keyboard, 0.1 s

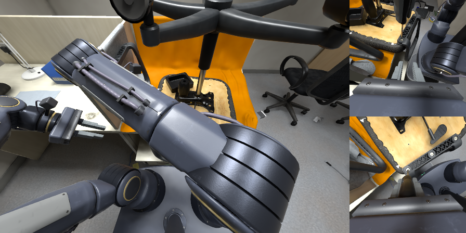R -128 342 247, 23 96 15, 79 -9 -61, 27. L -277 388 205, 76 65 8, 11 0 -99, 26. Base. Head 9 54. Camera 571, 0 81 58, 100 0 0

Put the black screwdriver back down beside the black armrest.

R> d2 r4 s1 i2 q4 x27 L> d7 r1 w2
